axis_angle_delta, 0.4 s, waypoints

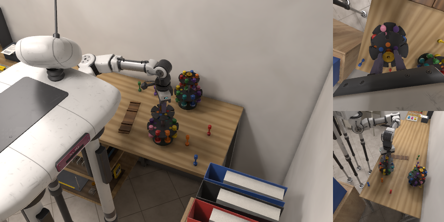R 605 -141 211, -1 1 -100, 72 69 0, 29. Base. Camera -402 -706 1256, 65 35 -68, 48 -88 0

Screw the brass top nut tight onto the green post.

position: 0.0 0.0 0.0; rotation: 0.00 0.00 -1.00 16.3; gripper: 4.1
base: 0.0 0.0 0.0
